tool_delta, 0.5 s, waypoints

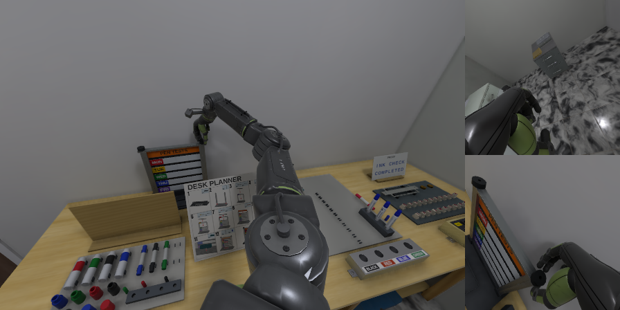R -145 355 719, 2 100 0, -64 1 77, 34, tips 15 22 125, 24 71 125, 6 72 125, -10 40 66, -22 39 60. L -684 329 -408, 3 100 1, 90 -4 43, 19, tips 17 -23 106, 17 -71 108, 6 -44 74, -10 -40 66, -21 -39 60. Base. Head -66 31. Camera 680, 0 52 85, 100 0 0

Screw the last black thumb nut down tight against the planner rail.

R501500500499501472499t500500500i500500500m500500500r500500500l500500500 L500500500500500500501t500500500m500500499r500499499l500500500 B500500500 E501500
